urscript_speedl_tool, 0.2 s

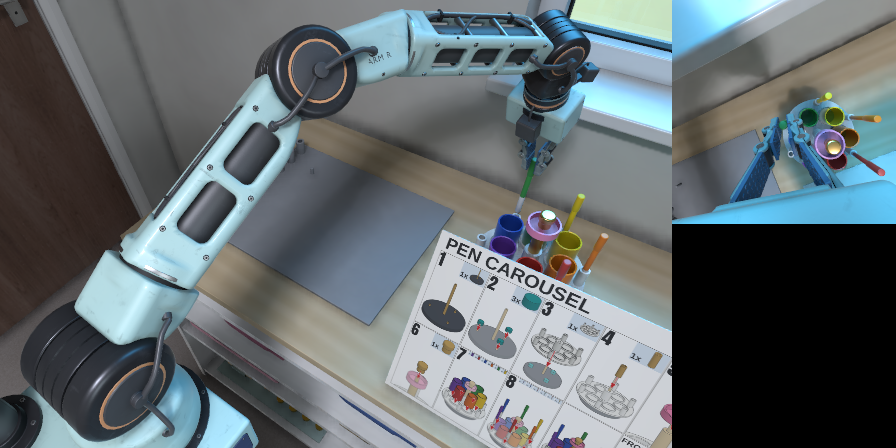R 339 592 673, 23 94 25, 71 2 -70, 12. Base. Camera 822, -3 74 67, 100 4 0

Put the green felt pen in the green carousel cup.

speedl(in_tool([0.004, 0.002, -0.001, 0.00, 0.00, 0.00]), a=5)
rq_move(240)
set_base([0.000, 0.000, 0.00])
